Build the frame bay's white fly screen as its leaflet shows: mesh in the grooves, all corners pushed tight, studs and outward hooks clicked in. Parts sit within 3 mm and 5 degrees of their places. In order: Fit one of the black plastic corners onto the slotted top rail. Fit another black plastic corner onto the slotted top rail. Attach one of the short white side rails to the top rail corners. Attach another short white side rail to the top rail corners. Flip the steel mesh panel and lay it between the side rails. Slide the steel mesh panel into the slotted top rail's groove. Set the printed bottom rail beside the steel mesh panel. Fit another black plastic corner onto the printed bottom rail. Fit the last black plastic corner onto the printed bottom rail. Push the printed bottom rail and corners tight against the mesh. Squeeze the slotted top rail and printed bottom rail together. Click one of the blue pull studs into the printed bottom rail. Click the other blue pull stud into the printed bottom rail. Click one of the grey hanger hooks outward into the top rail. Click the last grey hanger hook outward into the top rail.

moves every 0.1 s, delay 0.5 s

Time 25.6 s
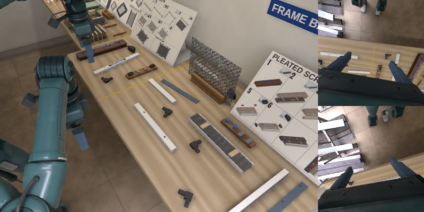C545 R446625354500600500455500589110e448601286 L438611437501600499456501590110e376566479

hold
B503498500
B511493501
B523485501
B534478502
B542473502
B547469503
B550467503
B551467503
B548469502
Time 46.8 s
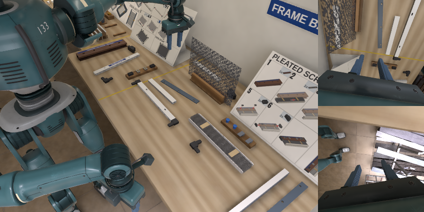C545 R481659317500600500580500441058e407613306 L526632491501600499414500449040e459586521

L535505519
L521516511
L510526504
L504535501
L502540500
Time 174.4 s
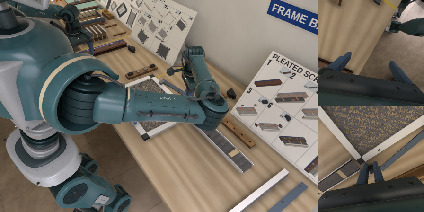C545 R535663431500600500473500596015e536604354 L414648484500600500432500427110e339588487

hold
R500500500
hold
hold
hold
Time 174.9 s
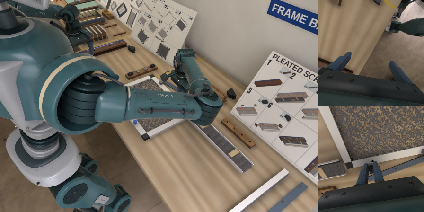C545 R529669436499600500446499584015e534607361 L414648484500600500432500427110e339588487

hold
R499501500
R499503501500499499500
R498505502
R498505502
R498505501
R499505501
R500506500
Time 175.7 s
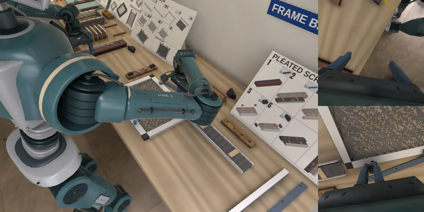C545 R529670436499600500446499584015e534607361 L414648484500600500432500427110e339588487

R500507500
R500507500
R500506500
hold
hold
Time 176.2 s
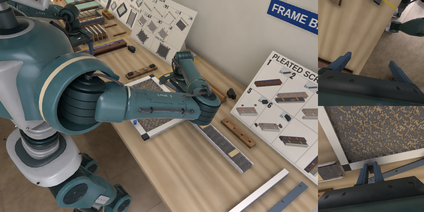C545 R528673437500600500446500584015e533608362 L414648484500600500432500427110e339588487

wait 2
R500501499
R500499499
R500498499
R500497500
hold
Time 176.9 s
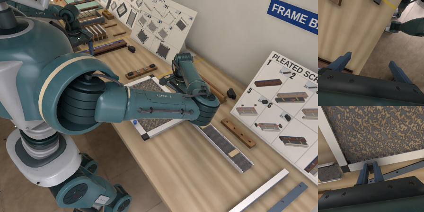C545 R528674437500600500446500584015e533609362 L414648484500600500432500427110e339588487

hold
hold
R499499500
R499500500
hold
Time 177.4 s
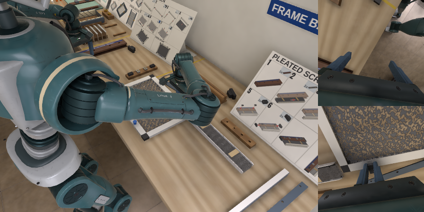C545 R528674437500600500446500584015e533608362 L414648484500600500432500427110e339588487

R499501499500500500514
R499500499500500500511
hold
hold
R500499500
R500492500
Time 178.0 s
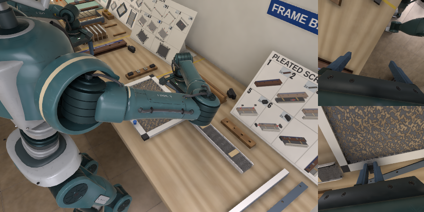C545 R528674437500600500446500584015e533608362 L414648484500600500432500427110e339588487

R499482500
R497468499
R492459496500500500540
R478457491500500500540
R464459484500500500540
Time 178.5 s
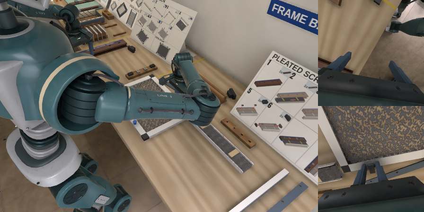C545 R528672436500600500446500584026e534608362 L414648484500600500432500427110e339588487

R453460480500500501540
R448460477500501501540
R447460477499501501540
R450462479499500501540e501478512
R462472484499500501533e501475511
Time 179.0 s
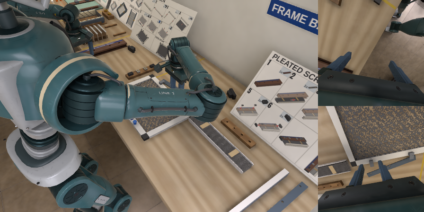C545 R521654434501600501446500584045e536602360 L414648484500600500432500427110e339588487

R476482489e500482508
R488492494
R496498498
R499500500500500500500
hold
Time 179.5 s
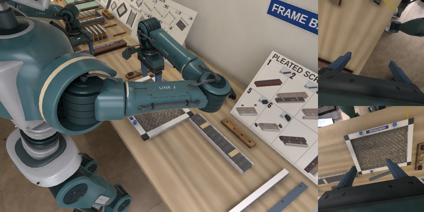C545 R495633423501600501446500584090e537594361 L414648484500600500432500427110e339588487

hold
hold
hold
hold
hold
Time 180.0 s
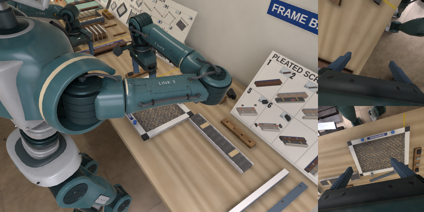C545 R490630421500600500446500584110e537589363 L414648484500600500432500427110e339588487

hold
hold
hold
hold
hold
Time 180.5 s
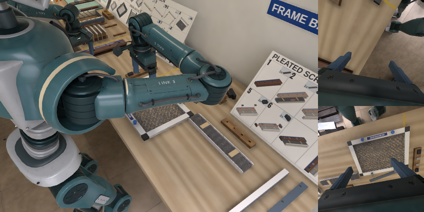C545 R490630421500600500446500584110e537589364 L414648484500600500432500427110e339588487

hold
hold
